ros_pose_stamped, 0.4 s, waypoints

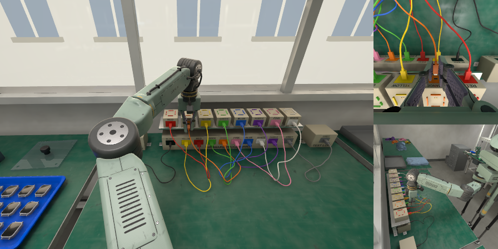R 846 166 161, 6 2 -100, -27 96 0, 12. Base. Camera 242 22 567, 82 21 -54, 25 -97 0
pose: {position: {x: 0.8461, y: 0.1659, z: 0.1610}, orientation: {x: -0.137, y: 0.990, z: 0.005, w: 0.032}}
gripper: {position: 0.0117}
base: {forward: 0.0000, left: 0.0000, turn_left: 0.000}

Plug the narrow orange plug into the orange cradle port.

pose: {position: {x: 0.8590, y: 0.1701, z: 0.1608}, orientation: {x: -0.137, y: 0.990, z: 0.005, w: 0.032}}
gripper: {position: 0.0000}
base: {forward: 0.0002, left: 0.0001, turn_left: 0.000}
